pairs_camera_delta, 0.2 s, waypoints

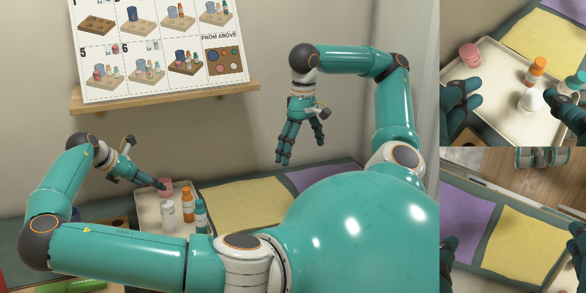R 210 7 1108, 6 91 42, -77 31 -56, 126, tips 0 -75 146, 12 74 147, -12 74 147. L -186 95 1152, 53 40 75, 74 21 -64, 72, tips 0 45 145, 12 -44 147, -12 -44 147. Base. Camera 703, -6 -91 -42

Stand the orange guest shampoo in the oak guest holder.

R: position x=+0 y=+0 z=+0 | L: position x=+46 y=-6 z=+10 rotation rx=+2.9 ry=+7.9 rz=+1.7 grip=+1 thumb thumb_x=+0 thumb_y=+0 thumb_z=+0 index index_x=+0 index_y=+0 index_z=+0 middle middle_x=+0 middle_y=+0 middle_z=+0
